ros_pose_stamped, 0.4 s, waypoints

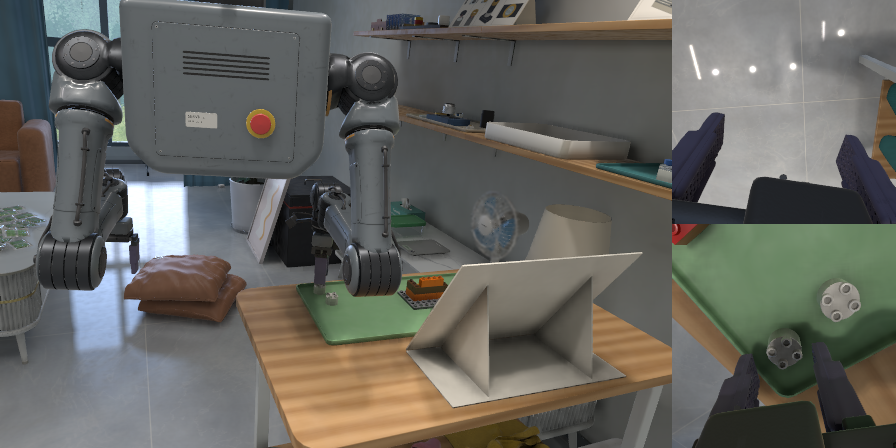R 261 -210 54, 0 0 -100, -98 19 0, 46. L 249 303 65, 0 0 -100, 0 -100 0, 94. Base. Camera -943 -84 591, 94 -12 -31, -10 -99 8
right_pose: {position: {x: 0.2606, y: -0.2101, z: 0.0543}, orientation: {x: 0.635, y: -0.773, z: 0.000, w: 0.001}}
right_gripper: {position: 0.0456}
left_pose: {position: {x: 0.2491, y: 0.3025, z: 0.0653}, orientation: {x: -1.000, y: 0.000, z: 0.000, w: 0.000}}
left_gripper: {position: 0.0940}
base: {forward: 0.0000, left: 0.0000, turn_left: 0.000}

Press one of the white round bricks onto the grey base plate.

right_pose: {position: {x: 0.2607, y: -0.2093, z: 0.0357}, orientation: {x: 0.638, y: -0.770, z: 0.000, w: 0.001}}
left_pose: {position: {x: 0.2492, y: 0.3024, z: 0.0653}, orientation: {x: -1.000, y: 0.000, z: 0.000, w: 0.000}}
